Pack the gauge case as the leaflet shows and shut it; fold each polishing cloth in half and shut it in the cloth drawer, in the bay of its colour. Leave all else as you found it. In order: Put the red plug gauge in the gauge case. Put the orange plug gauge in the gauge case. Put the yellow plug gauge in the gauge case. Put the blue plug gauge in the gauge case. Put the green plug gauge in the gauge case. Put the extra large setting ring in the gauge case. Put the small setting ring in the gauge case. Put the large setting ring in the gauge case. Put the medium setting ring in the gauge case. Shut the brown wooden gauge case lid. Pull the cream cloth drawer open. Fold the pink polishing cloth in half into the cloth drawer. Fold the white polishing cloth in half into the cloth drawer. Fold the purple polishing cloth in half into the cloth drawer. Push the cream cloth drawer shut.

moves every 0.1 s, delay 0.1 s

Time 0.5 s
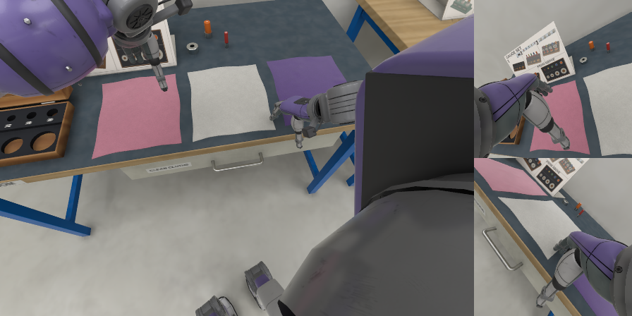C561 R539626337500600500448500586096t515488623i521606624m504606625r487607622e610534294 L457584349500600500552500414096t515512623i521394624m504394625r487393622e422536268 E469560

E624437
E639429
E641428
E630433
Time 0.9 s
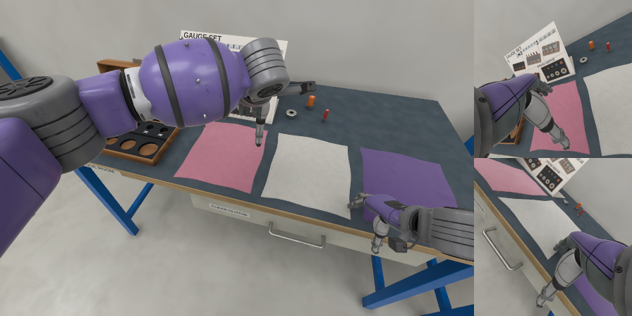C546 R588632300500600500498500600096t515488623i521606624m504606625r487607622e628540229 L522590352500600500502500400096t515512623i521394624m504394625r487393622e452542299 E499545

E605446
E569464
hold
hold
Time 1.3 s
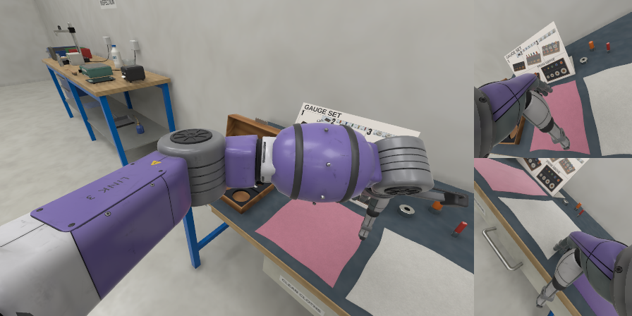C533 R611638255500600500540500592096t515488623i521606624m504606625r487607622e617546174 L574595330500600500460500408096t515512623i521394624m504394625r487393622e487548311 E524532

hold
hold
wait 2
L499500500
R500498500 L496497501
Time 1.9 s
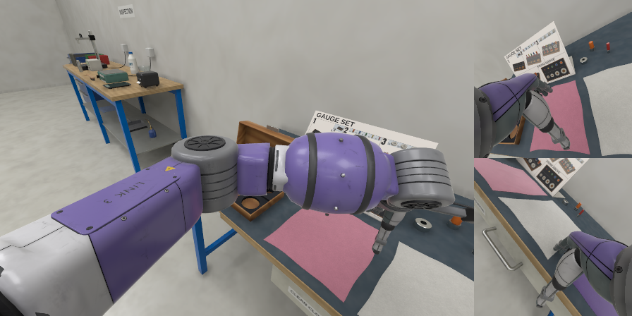C532 R612638252500600500543500590096t515488623i521606624m504606625r487607622e616546170 L577596328500600500457500410096t515512623i521394624m504394625r487393622e490548312 E526531

R500496500 L491493503
R500492501 L482487506
R501488502 L473482508
R501485502 L466477510
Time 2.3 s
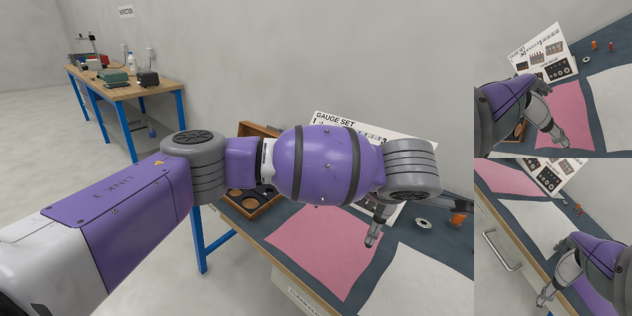C532 R612636252500600500543500590096t515488623i521606624m504606625r487607622e617542173 L571592329500600500457500410096t515512623i521394624m504394625r487393622e486547314 E526531

R500484502 L461474511
R500483502 L460474511
R501483502 L460474513
R501483503 L461476515
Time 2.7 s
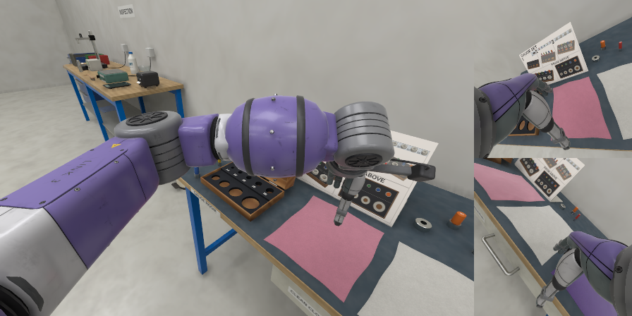C532 R613629253500600500543500590096t515488623i521606624m504606625r487607622e618531178 L554581334500600501457501410096t515512623i521394624m504394625r487393622e470542319 E526531

R500483504 L460479517
R500483505e498478510 L459482517
R499483505 L458484518
R499484506 L458488520
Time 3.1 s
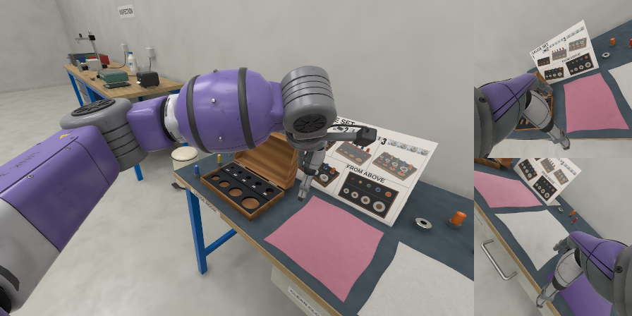C532 R613622255500600500543500590096t515488623i521606624m504606625r487607622e618521181 L537572341500600500457500410096t515512623i521394624m504394625r487393622e453538320 E526531

R500484507 L458491522
R500485507 L458493522
R499485508 L459494523
R498484509 L458494524
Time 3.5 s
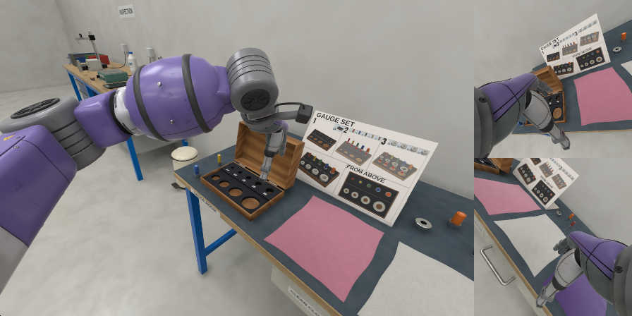C532 R612615258500600500543500590096t515488623i521606624m504606625r487607622e616514184 L519568350500600500457500410096t515512623i521394624m504394625r487393622e436537317 E526531

R498484509 L458495525
R498485509 L459496524
R498486509 L459496523
R498486509 L459495524
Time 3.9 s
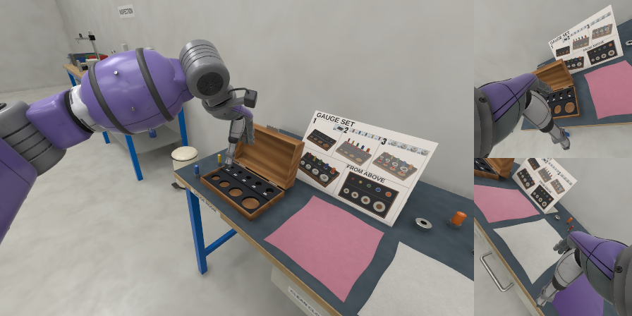C532 R611608262500600500543500590096t515488623i521606624m504606625r487607622e614507188 L500566360500600500457500410096t515512623i521394624m504394625r487393622e423537312 E526531

R499485509 L460495525
R499486508 L463496523
R498489506 L468497519
R498492505 L476497513
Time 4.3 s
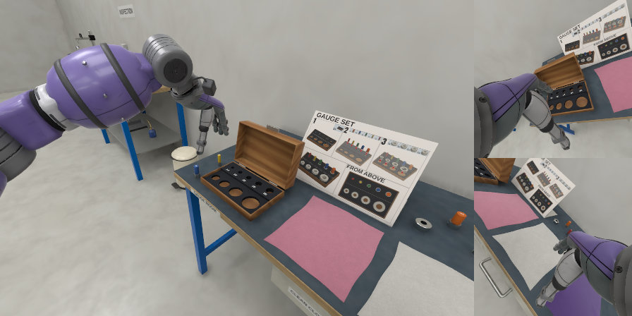C532 R611602265500600500543500590096t515488623i521606624m504606625r487607622e612501191 L484564370500600500457500410096t515512623i521394624m504394625r487393622e415537307 E526531

R499495504 L486498508
L494499504
hold
hold
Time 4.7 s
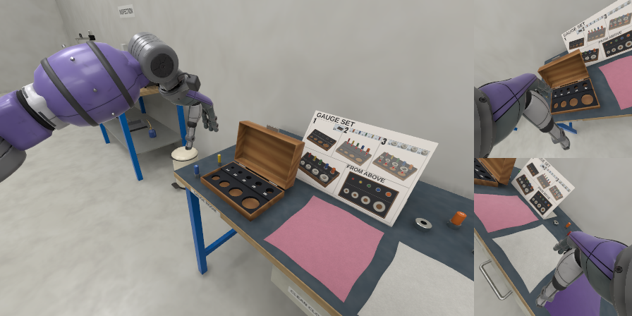C532 R610600267500600500543500590096t515488623i521606624m504606625r487607622e611498193 L478563373500600500457500410096t515512623i521394624m504394625r487393622e412537306 E526531

L500500499
B506499495
B517498486
B530497476
B541496468
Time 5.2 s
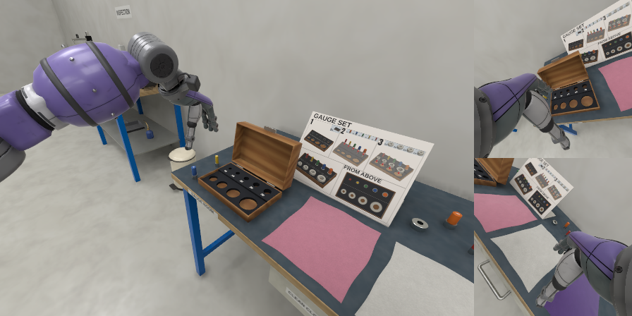C532 R611600267500600500543500590096t515488623i521606624m504606625r487607622e612499194 L478563373500600501457501410096t515512623i521394624m504394625r487393622e413537307 E526531

B550494461
B558493454
B562492451
B565492448
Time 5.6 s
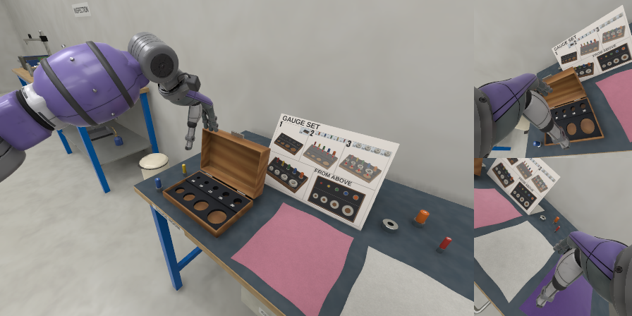C532 R610600267500600500543500590096t515488623i521606624m504606625r487607622e611499193 L478563373500600500457500410096t515512623i521394624m504394625r487393622e412537306 E526531

B563492450
B561492451
B555493456
B548494461
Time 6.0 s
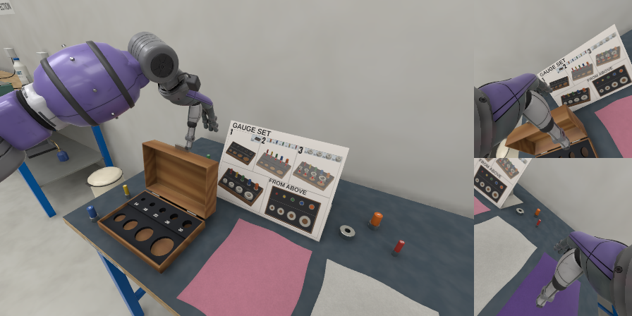C532 R610600266500600500543500590096t515488623i521606624m504606625r487607622e611499192 L478563373500600500457500410096t515512623i521394624m504394625r487393622e412537305 E526531

B540495468
B530497476
B518498486
hold
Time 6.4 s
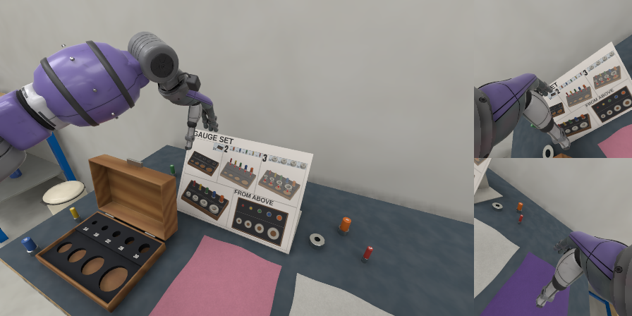C532 R610600266500600500543500590096t515488623i521606624m504606625r487607622e610498192 L478563373500600500457500410096t515512623i521394624m504394625r487393622e412537305 E526531

hold
hold
hold
hold
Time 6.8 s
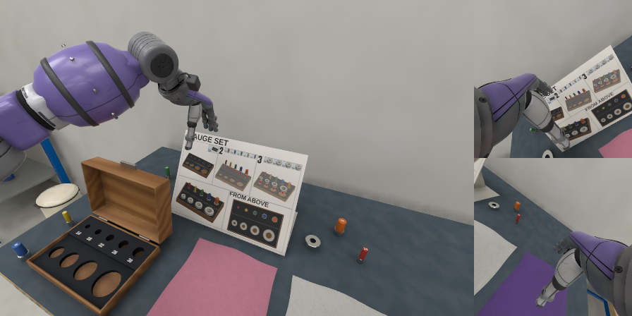C532 R610600267500600500543500590096t515488623i521606624m504606625r487607622e611499193 L478563373500600500457500410096t515512623i521394624m504394625r487393622e412537306 E526531

R501500501
Re498496503
hold
hold
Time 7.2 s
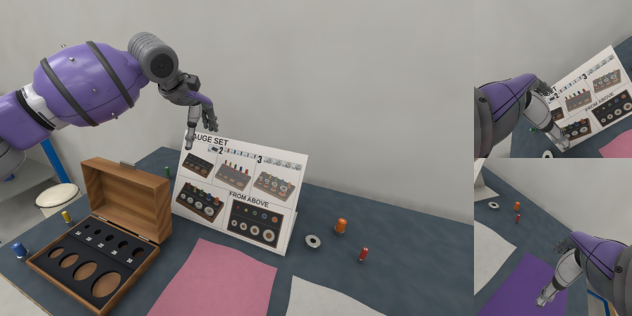C532 R610600267500600500543500590096t515488623i521606624m504606625r487607622e610498193 L478563373500600500457500410096t515512623i521394624m504394625r487393622e412537306 E526531

hold
R500502500 L500502500
R500509499499500500500e507519491 L500511500499500500500e502514503
R500519499e511538482 L500521501e503529506
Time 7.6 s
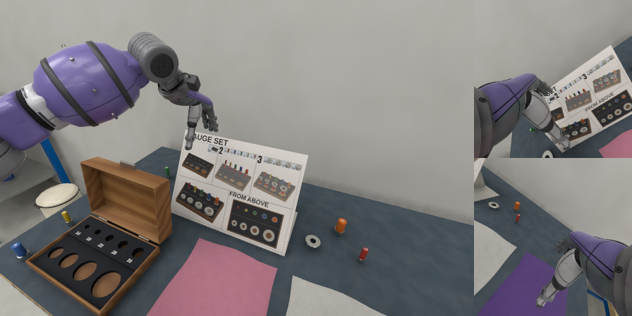C532 R610600266500600500543500590096t515488623i521606624m504606625r487607622e610498194 L478563373500600500457500410096t515512623i521394624m504394625r487393622e412537306 E526531

R500526500499500501500e512550479 L501528501499500501500e503538507
R500525500e510552479 L500525500e502536506
R500523500e507548482 L500522499e501532504
R500520501e504542486 L500519499e501530504
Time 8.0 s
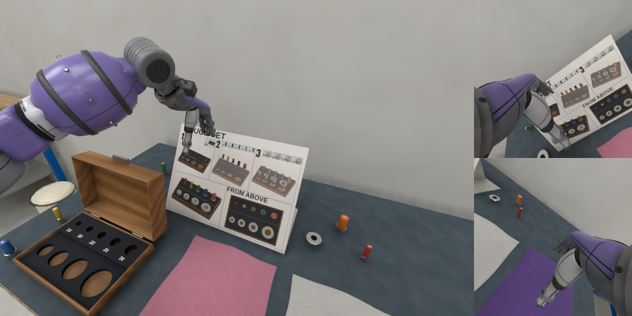C532 R608602262499600498543502590096t515488623i521606624m504606625r487607622e614508182 L476566369499600499457498410096t515512623i521394624m504394625r487393622e411542304 E526531

R500517501501500499500e501536488 L500515500501500499500e502529504
R500511501e499528489 L500510500e503526505
Re499517491 L499501499e503514503
R500499500501500500500
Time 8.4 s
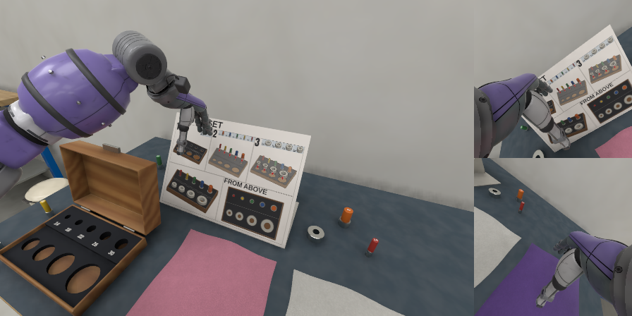C532 R607598259500600499543501590096t515488623i521606624m504606625r487607622e613514173 L475562366500600500457500410096t515512623i521394624m504394625r487393622e410544302 E526531

hold
L501502501
hold
E497502
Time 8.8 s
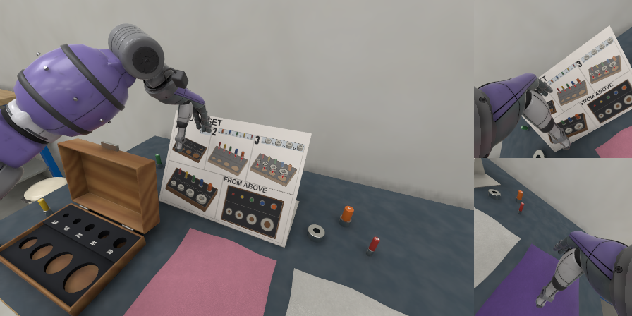C532 R607597259500600500543500590096t515488623i521606624m504606625r487607622e612514171 L475560366500600500457500410096t515512623i521394624m504394625r487393622e410544303 E526531

E479509
E450519
E422530
E410534
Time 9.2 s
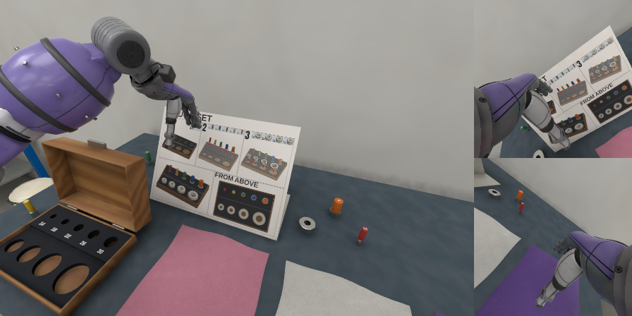C534 R604596267500600500536500593096t515488623i521606624m504606625r487607622e616514180 L464559363500600500464500407096t515512623i521394624m504394625r487393622e405544296 E521533

E420530
E448520
hold
hold
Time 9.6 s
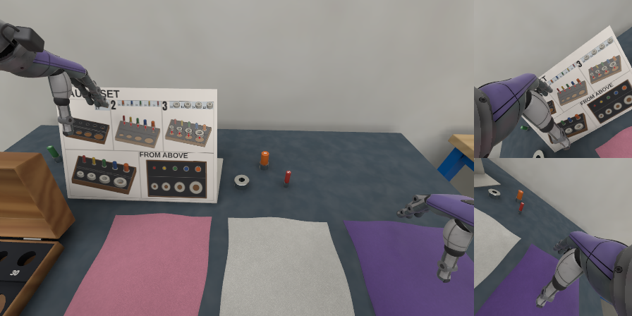C541 R584593299500600500502500600096t515488623i521606624m504606625r487607622e624510222 L420556344500600500497500400096t515512623i521394624m504394625r487393622e386540260 E502541

hold
hold
hold
hold
L505501499t500497501i500503501m500503500r500503500
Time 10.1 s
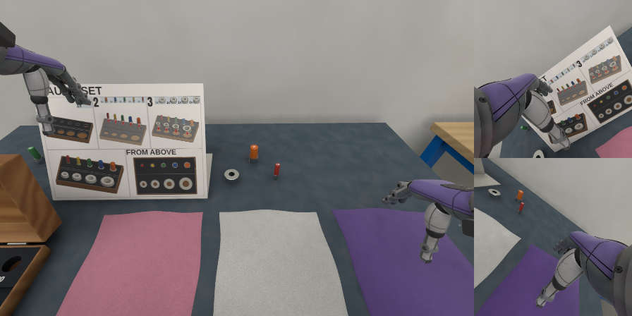C542 R581593302500600500499500600096t515488623i521606624m504606625r487607622e624510226 L416556341500600500501500400096t515512623i521394624m504394625r487393622e385540256 E500541

L511503497500501500500t500492501i500508501m500509500r500509500
L522506495500503500500t500488501i500511501m500512500r500512500
L531507494500503500500t500488500i500512500m500512500r500512500
L539509494500504500500t500489500i500511500m500512500r500512500
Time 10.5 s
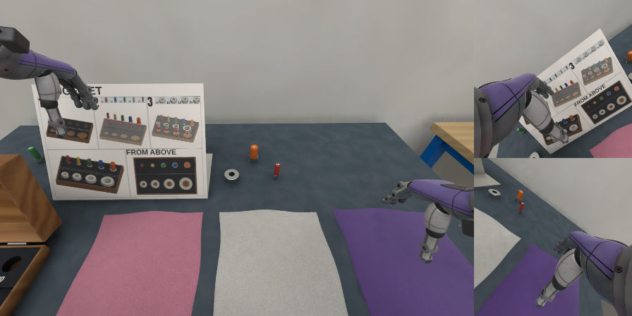C542 R581593302500600500499500600096t515488623i521606624m504606625r487607622e624510226 L423558339500600500498500400082t515502625i521405626m504404625r488404622e386541257 E500541

L545511493500505500500t500488500i500511500m500512500r500512500
L547512492500505500500t500487500i500511500m500512500r500512500
L546511492500505500500t500496500i500501500m500501500r500505500
L546511491500505500500t501485498i500507499m500503499r500504500
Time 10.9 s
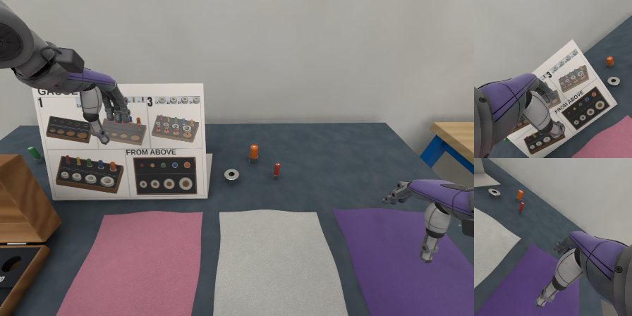C542 R581593302500600500499500600096t515488623i521606624m504606625r487607622e624510226 L442562337500600500491500400054t515487624i521419626m504419625r488419622e389543263 E500541

L546511491500504500500t500498500i500504500m500504500r500503500
L545511493500504500500t500498500i500505500m500505500
L544511496500505500500t500499500i500502500m500501500r500502500
L544512499500505500500t501485498i500508499m500502500
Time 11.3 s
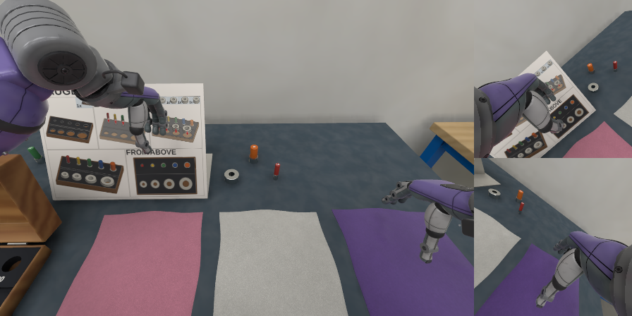C542 R581593302500600500499500600096t515488623i521606624m504606625r487607622e624510226 L461567333499600500485500401045t515483624i521423625m504422625r488422622e397547271 E500541

L543511502500505500500t500501500i500501500m500501500
L543511506500505500500i500498500
L544511510500505500500t499509501
L544512514500505499500
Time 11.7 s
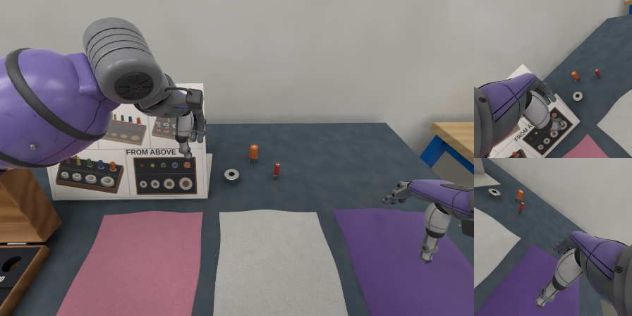C542 R581593302500600500499500600096t515488623i521606624m504606625r487607622e624510226 L480572335499600500478500403043t515481624i521424625m504423625r488422622e409550281 E500541

L544513517500505499500
L544513518501505500500
L542512518501505500500
L542512518501505500500
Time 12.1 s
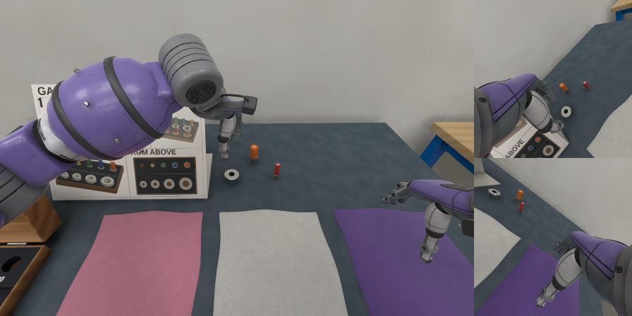C542 R581593302500600500499500600096t515488623i521606624m504606625r487607622e624510226 L499577342499600500470500405045t515483624i521423625m504423625r488422622e424551289 E500541

L541512517500505499500
L542513518501505499500
L541514519501504500500
L537517518501504500500e539503503
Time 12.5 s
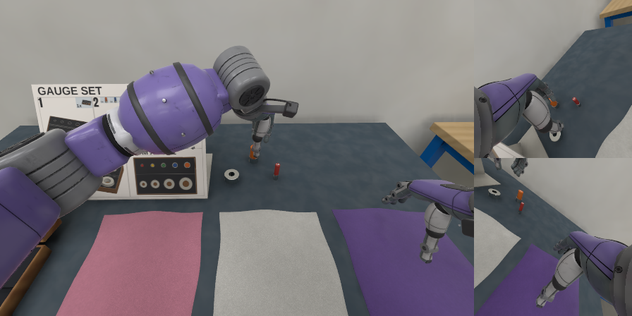C542 R581593302500600500499500600096t515488623i521606624m504606625r487607622e624510226 L517583350499600500463499407045t515483624i521423625m504423625r488422622e441552294 E500541

L531522516501504499500e533508499
L520528512
L509529509
L503524505
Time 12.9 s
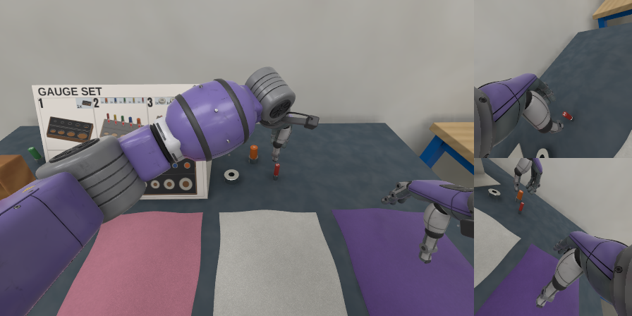C542 R581593302500600500499500600096t515488623i521606624m504606625r487607622e624511226 L529593356499600500459500409045t515483624i521423625m504423625r488422622e455554294 E500541

L501515503
L501507501
L500502501500500500500
hold
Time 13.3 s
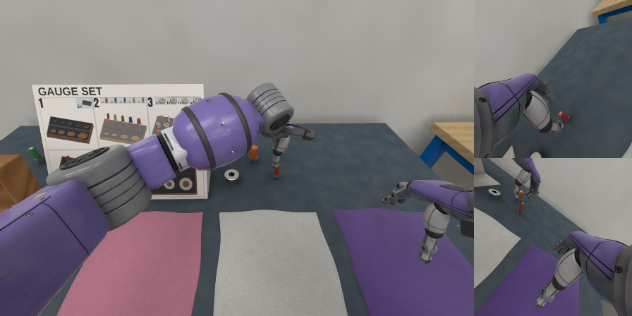C542 R581593302500600500499500600096t515488623i521606624m504606625r487607622e625511226 L530599358500600500459500409045t515483624i521423625m504423625r488422622e457557293 E500541

L500500500
Lt500497500i500502500m500502500r500503500
L500503500t500494500i500504500m500505500r500505500
L500506501i500504500r500505500
L500512501t500496500i500504500m500505500r500504500
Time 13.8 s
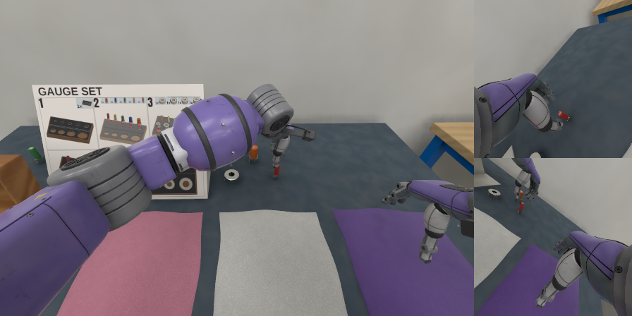C542 R581593302500600500499500600096t515488623i521606624m504606625r487607622e625511226 L530600358500600500459500409038t515479624i521426625m504426625r488426622e457557293 E500541

L501517500i500501500m500501500
L501519500t500491498i500505499m500502499e500502500
L501518500t500499500i500500501m499500500e500501500
L500513500t500494499i500504500m500502500
